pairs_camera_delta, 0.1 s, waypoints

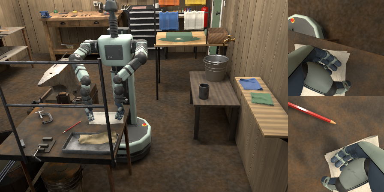R -375 163 1756, 35 92 -18, -24 28 93, 31, tips 12 18 104, 17 61 105, 3 62 105, -11 62 102. L -183 154 1754, -35 93 -14, -39 -28 -88, 32, tips 12 -17 104, 18 -62 105, 4 -62 105, -11 -62 102. Base. Camera 1724, -4 -88 -47

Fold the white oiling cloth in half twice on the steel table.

R: position x=+1 y=+1 z=-1 rotation rx=+0.4 ry=+0.0 rz=-0.1 grip=-1 thumb thumb_x=+0 thumb_y=+0 thumb_z=+0 index index_x=+0 index_y=-1 index_z=+0 middle middle_x=+0 middle_y=+0 middle_z=+0 ring ring_x=+0 ring_y=+0 ring_z=+0 | L: position x=+0 y=+0 z=+0 rotation rx=+0.6 ry=+0.2 rz=-0.3 grip=+1 thumb thumb_x=+0 thumb_y=+1 thumb_z=+0 index index_x=+0 index_y=+0 index_z=+0 middle middle_x=+0 middle_y=+0 middle_z=+0 ring ring_x=+0 ring_y=-1 ring_z=+0 | base forward=-1 left=+1 turn_left=+0.0
